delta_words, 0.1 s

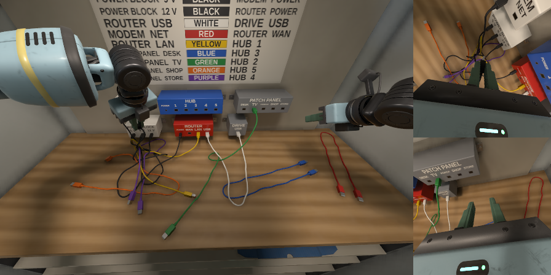R 351 259 402, -8 64 76, 100 1 10, 34. L -226 280 396, -30 91 29, 67 -2 74, 11. Base. Head 0 40. Camera 481, 0 65 76, 100 0 0

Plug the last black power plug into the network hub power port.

R right 0 L right 23 up 3 away 7 tipaway 2 cw 15 tipleft 1 close 11 B500500500
